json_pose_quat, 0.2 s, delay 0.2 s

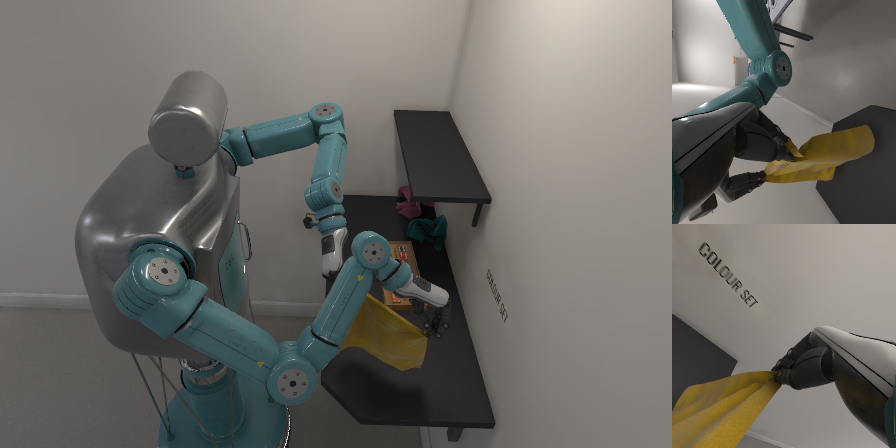R 586 -194 273, 16 -25 -96, 96 -18 21, 0, tips 14 47 124, 22 51 126, 3 50 127. L 423 -83 270, 56 -15 -82, 26 97 0, 0, tips 11 -45 125, 22 -47 125, 3 -52 127. Base. Camera 384 -734 961, 0 79 -61, 100 2 3
{"right": {"position": [0.586, -0.194, 0.273], "rotation": [0.148, 0.768, 0.623, -0.017], "gripper": 0.000, "thumb": [0.014, 0.047, 0.124], "index": [0.022, 0.051, 0.126], "middle": [0.003, 0.050, 0.127]}, "left": {"position": [0.423, -0.083, 0.270], "rotation": [0.301, 0.125, 0.945, -0.040], "gripper": 0.000, "thumb": [0.011, -0.045, 0.125], "index": [0.022, -0.047, 0.125], "middle": [0.003, -0.052, 0.127]}, "base": [0.000, 0.000, 0.000]}

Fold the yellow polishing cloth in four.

{"right": {"position": [0.587, -0.196, 0.272], "thumb": [0.021, 0.084, 0.100], "index": [0.017, 0.020, 0.108], "middle": [0.006, 0.033, 0.116]}, "left": {"position": [0.422, -0.082, 0.272], "rotation": [0.300, 0.124, 0.945, -0.041], "thumb": [0.021, -0.088, 0.100], "index": [0.017, -0.020, 0.109], "middle": [0.006, -0.034, 0.116]}}
